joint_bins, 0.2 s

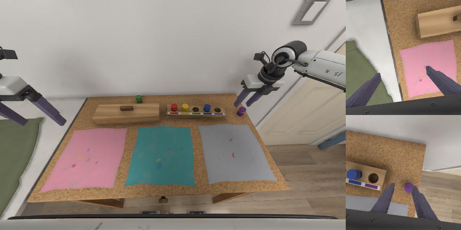R joints 90 54 -93 86 -95 76 -151, 564 -335 881, 20 2 -98, 7 -100 0, 49. L joints -26 109 24 101 106 -83 18, 404 459 954, 0 0 -100, 0 -100 0, 128. Torso joints 330. Base. Head 0 50. Camera 147 0 1295, 64 0 -77, 0 -100 0

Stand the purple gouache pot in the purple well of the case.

125 129 128 119 131 128 121 98 128 128 128 128 128 128 128 255 128 128 128 128 128 128
